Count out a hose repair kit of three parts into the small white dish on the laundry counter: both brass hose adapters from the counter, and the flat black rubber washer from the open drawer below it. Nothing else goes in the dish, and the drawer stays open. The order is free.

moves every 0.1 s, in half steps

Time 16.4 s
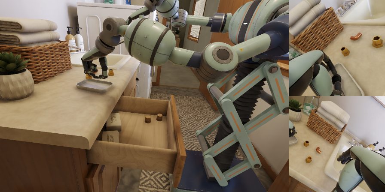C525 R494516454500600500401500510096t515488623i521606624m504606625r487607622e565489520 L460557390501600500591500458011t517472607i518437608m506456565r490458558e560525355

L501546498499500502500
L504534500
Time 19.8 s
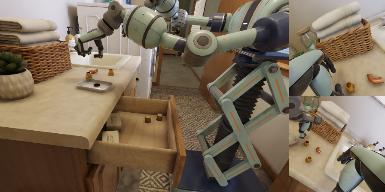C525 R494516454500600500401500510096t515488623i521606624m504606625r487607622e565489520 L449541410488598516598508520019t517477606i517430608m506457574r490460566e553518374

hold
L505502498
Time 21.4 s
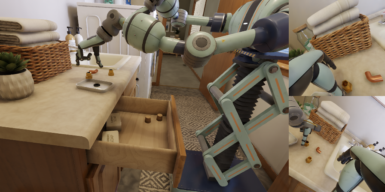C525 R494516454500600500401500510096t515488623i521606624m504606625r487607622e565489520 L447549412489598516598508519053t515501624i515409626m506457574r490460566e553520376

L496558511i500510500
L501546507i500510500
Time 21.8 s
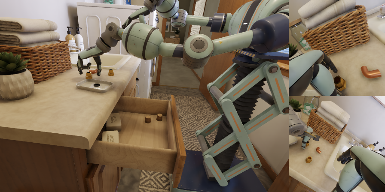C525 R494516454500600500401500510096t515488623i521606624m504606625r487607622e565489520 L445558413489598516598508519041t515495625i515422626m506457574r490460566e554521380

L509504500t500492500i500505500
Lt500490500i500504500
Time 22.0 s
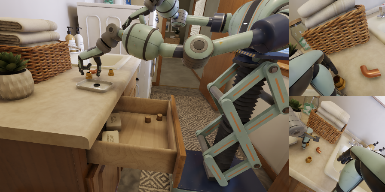C525 R494516454500600500401500510096t515488623i521606624m504606625r487607622e565489520 L445558413488598516598508519034t515490625i515426626m506457574r490460566e554522380

Lt500490500
Lt500490500
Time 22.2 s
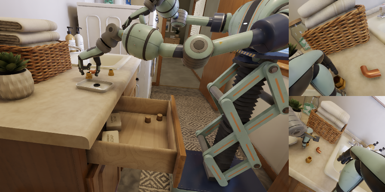C525 R494516454500600500401500510096t515488623i521606624m504606625r487607622e565489520 L445558413488598516598508519027t515484625i515427626m506457574r490460566e554522380

Lt500498499i500505499m500500499r500500499
L510498499t500496499i501508499m500500497r500500497
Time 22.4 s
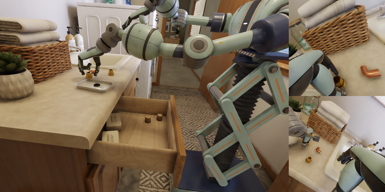C525 R494516454500600500401500510096t515488623i521606624m504606625r487607622e565489520 L445558413488598516598508519023t515481624i515430625m506457574r490460566e554522380

L510496499t500499500i500499500m500500501r500499500
Lt500497500i500499500m500500501r500500501
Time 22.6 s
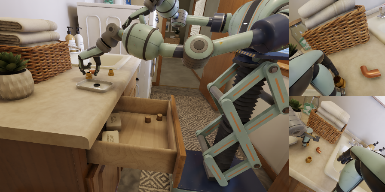C525 R494516454500600500401500510096t515488623i521606624m504606625r487607622e565489520 L445558413488598516598508519021t516480624i516430625m506457573r490460565e554522380

Li499496500m500500502
Lt499499500
hold
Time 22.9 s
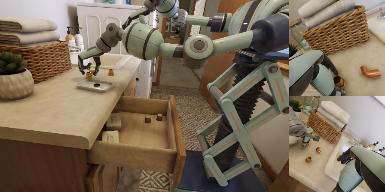C525 R494516454500600500401500510096t515488623i521606624m504606625r487607622e565489520 L445558413488598516598508520021t515479624i515428625m506457574r490460566e554522380

Lt500497500i500503500
Lt500495500
Li500504500
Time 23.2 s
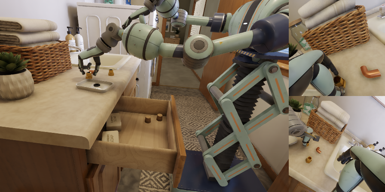C525 R494516454500600500401500510096t515488623i521606624m504606625r487607622e565489520 L445558413488598516598508520018t515476624i515430625m506457574r490460566e554522380

Lt500496500i500504500
Lt500496500
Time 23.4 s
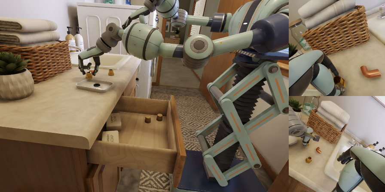C525 R494516454500600500401500510096t515488623i521606624m504606625r487607622e565489520 L445558413488598516598508520014t515474624i515432625m506457574r490460566e554522380

Li500504500
Lt500496500i500504500
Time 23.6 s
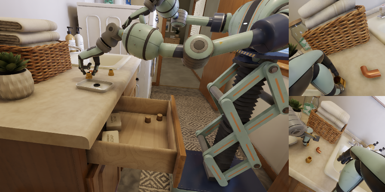C525 R494516454500600500401500510096t515488623i521606624m504606625r487607622e565489520 L445558413488598516598508520011t515471624i515434625m506457574r490460566e554522380

Lt500496500i500504500
Li500504500
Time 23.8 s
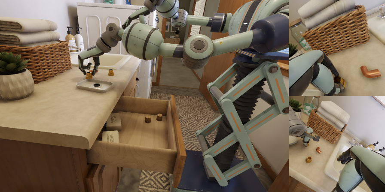C525 R494516454500600500401500510096t515488623i521606624m504606625r487607622e565489520 L445557413488598516598508520008t515470624i515436626m506457574r490460566e554522380

Lt500498499i500503499
Lt500493498i501508498m500500498r500500498
Lt501487496i502513496m500500497r500500497
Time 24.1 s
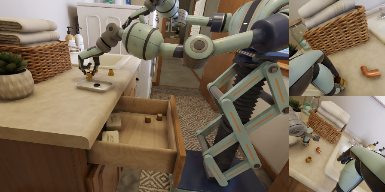C525 R494516454500600500401500510096t515488623i521606624m504606625r487607622e565489520 L445558413488598516598508520007t515469624i515437625m506457574r490460565e554522380

L509490500m500500497r500500497
L509474500t501486496i502513496m500500497r500500497
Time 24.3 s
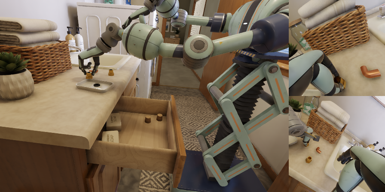C525 R494516454500600500401500510096t515488623i521606624m504606625r487607622e565489520 L445557413489598516598508519006t515469624i516438625m506457572r490460563e554522380

L509456496500498500500m500500497r500500497
L511444488m500500497r500500497
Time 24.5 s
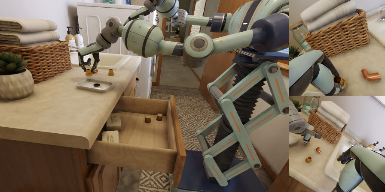C525 R494516454500600500401500510096t515488623i521606624m504606625r487607622e565489520 L445554413488598516598508520006t515469624i516438625m506456570r490460562e554520380

L516452466500496500500m500500497r500500497e492468489
L523472433500496500500e499486461
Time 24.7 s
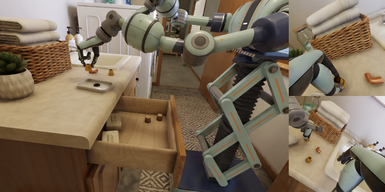C525 R494516454500600500401500510096t515488623i521606624m504606625r487607622e565489520 L446547410488598515597509521006t515469624i516438625m506456568r490460559e553519376

L527494412500494500500m500500497r500499498
L527500410
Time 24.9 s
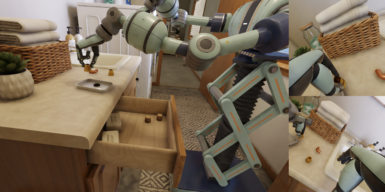C525 R494516454500600500401500510096t515488623i521606624m504606625r487607622e565489520 L449545401487598514597509523006t515469624i516438625m506456567r490460558e555521368

L526504423500496500500t502486496m500500497r500499498
L522504439500496500500
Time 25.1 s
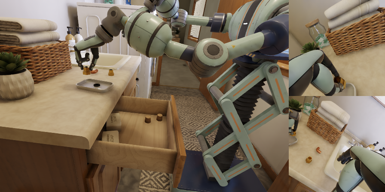C525 R494516454500600500401500510096t515488623i521606624m504606625r487607622e565489520 L451546392487598514597509525006t515469624i516438625m507456565r490459557e557524362

L515502460
L510502482m500499499r500498499
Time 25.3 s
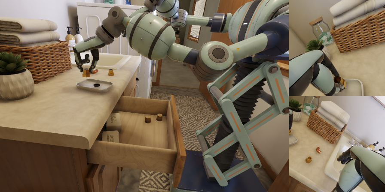C525 R494516454500600500401500510096t515488623i521606624m504606625r487607622e565489520 L452546387487598514596509526006t515469624i516438625m507456564r490459556e559525358

hold
hold
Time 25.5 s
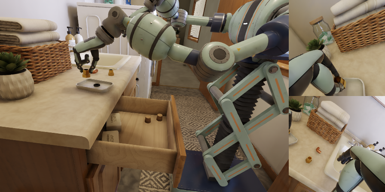C525 R494516454500600500401500510096t515488623i521606624m504606625r487607622e565489520 L452546387487598514596509526007t515469624i516438625m507455563r490457555e559525358

L504502500
L505518503
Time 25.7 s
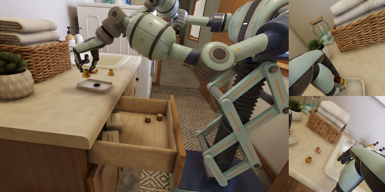C525 R494516454500600500401500510096t515488623i521606624m504606625r487607622e565489520 L452547387487598514596509525007t515468624i516438625m507455563r490457555e559525358

L505538503
L504542502
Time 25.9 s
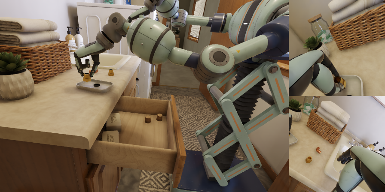C525 R494516454500600500401500510096t515488623i521606624m504606625r487607622e565489520 L453552387487598514596509525007t515468624i516438625m507455563r490457555e559527358

L504536500
L504526500502498501500
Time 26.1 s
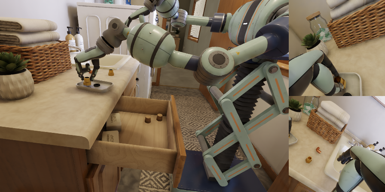C525 R494516454500600500401500510096t515488623i521606624m504606625r487607622e565489520 L452555387487598514596509526007t515468624i516438625m507455563r490457555e560529359

L504518500
L504508500
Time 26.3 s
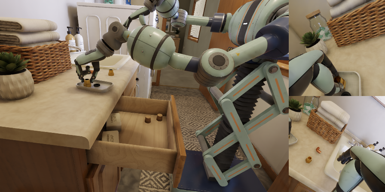C525 R494516454500600500401500510096t515488623i521606624m504606625r487607622e565489520 L452556387487598515596509526007t515468624i516438625m507455563r490457555e561530359

hold
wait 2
Lt501493498i501507498
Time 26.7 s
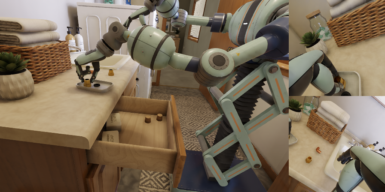C525 R494516454500600500401500510096t515488623i521606624m504606625r487607622e565489520 L452556387487598515596509526007t515469624i516437625m507455563r490457555e561530359

Lt500499500i500500501
Lt500501500i500499500
hold
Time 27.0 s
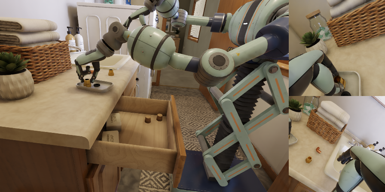C525 R494516454500600500401500510096t515488623i521606624m504606625r487607622e565489520 L452557387487598515596509526009t515470624i515436626m507455563r490457555e561530359

Lt500501500i500500499
Lt500501500i500499500
Lt500505500i500495500m500500501
